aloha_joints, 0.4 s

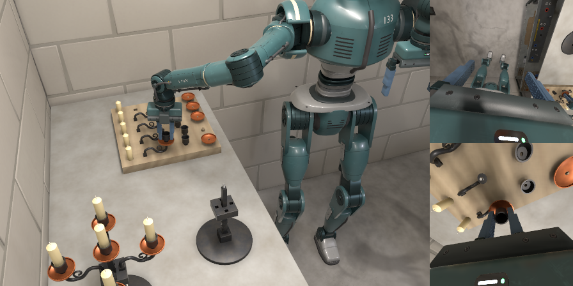R joints 95 31 110 101 93 65 52, 146 -637 960, 2 -6 -100, 6 100 -6, 27. L joints 117 13 -89 85 -64 99 -105, 417 -3 1257, 0 0 -100, 0 -100 0, 110. Torso joints 494. Base. Camera 1214 -563 1780, -77 7 -63, 10 99 -2
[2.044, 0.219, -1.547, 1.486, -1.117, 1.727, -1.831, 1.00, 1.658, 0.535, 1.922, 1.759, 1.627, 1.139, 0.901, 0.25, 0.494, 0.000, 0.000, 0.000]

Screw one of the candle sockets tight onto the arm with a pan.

[2.044, 0.218, -1.548, 1.485, -1.117, 1.728, -1.831, 1.00, 1.682, 0.545, 1.932, 1.764, 1.621, 1.115, 1.804, 0.00, 0.494, 0.000, 0.000, 0.000]
